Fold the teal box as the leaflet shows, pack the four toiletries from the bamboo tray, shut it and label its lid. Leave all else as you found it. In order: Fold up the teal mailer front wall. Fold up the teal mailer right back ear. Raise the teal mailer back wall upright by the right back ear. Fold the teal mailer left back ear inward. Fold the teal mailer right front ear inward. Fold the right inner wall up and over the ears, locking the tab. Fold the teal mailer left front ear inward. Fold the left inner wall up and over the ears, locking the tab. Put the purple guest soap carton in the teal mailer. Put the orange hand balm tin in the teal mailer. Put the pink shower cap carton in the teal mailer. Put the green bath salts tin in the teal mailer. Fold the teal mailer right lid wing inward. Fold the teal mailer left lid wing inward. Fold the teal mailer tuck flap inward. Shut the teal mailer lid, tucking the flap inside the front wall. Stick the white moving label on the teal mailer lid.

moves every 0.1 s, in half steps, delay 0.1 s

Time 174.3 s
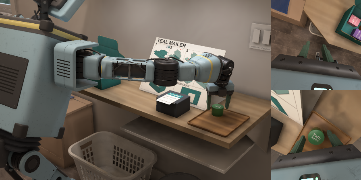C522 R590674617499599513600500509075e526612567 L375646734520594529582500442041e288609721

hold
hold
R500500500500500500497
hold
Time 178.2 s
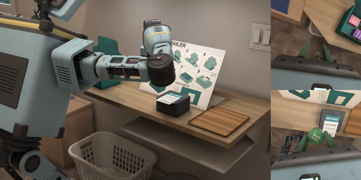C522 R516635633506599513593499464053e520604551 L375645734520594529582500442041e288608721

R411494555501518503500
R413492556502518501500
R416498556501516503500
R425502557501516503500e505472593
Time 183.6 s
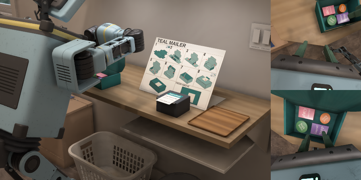C522 R444659715503597523593505465036e495602649 L394650741541591504519496402059e295613726

R530494460507466500495 L530506512502536497500
R532494461506466499500 L531506510502536497500
R531496458506464499494 L531508510500534496505
R530494460507464500500 L530508512500534496500
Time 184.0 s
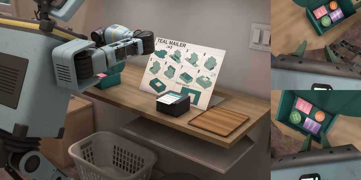C522 R451658706497596528600505492025e506601638 L401652743543590493492496400064e302615729

R532494461507466500495 L529508511500534496503e537504516
R529494464506468501500 L530506509500536496500
R529494469504468500496 L531506510500536496503
R532494480506470499500 L531508510502534497500
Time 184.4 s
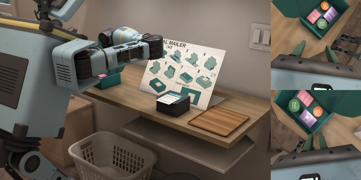C522 R457656698489594531598506518016e516603625 L407653746543588481465497406070e310616733

R535494489506472499495 L530508512502534497500
R538492496506470499500e516496463 L530508512500534496500
R543488503507468500497e513498468 L531508510500534496505
R546486510507466500500 L527510505502534497500
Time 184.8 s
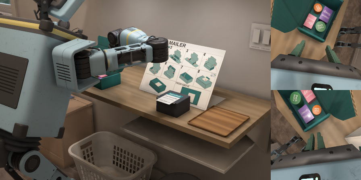C522 R465654695482593532591503541006e520604616 L414655748539587470441498419075e321619736

R547490511506464499495 L524514503501530498500
R546486513508466498500 L524516499499520497500
R546486517507470500500 L526524493501510498500
R554482531503480499500 L524534484500504500500
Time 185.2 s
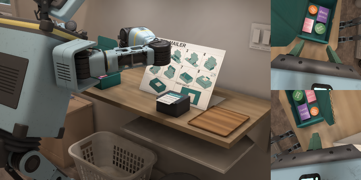C522 R476652698474591531578500563000e522605611 L420659748534586463427500432076e330621738

R560478547 L522538481
R549486557503500502500 L513526487
R533492556507500504500e487498532
R517498534
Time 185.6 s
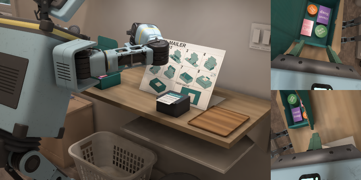C522 R487648709471590532574500568000e521606615 L424665745533587463426500433076e334624737

hold
R499500502
hold
R500500500 L500502500
L496512502
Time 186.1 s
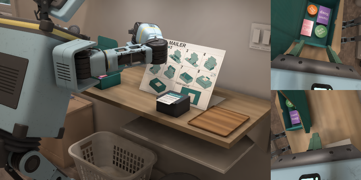C522 R488648712470590533574500568000e520606618 L424665745534587463426500433076e334624737

L493520503503502499500
L496522502
L497520501500500500500
L497526501
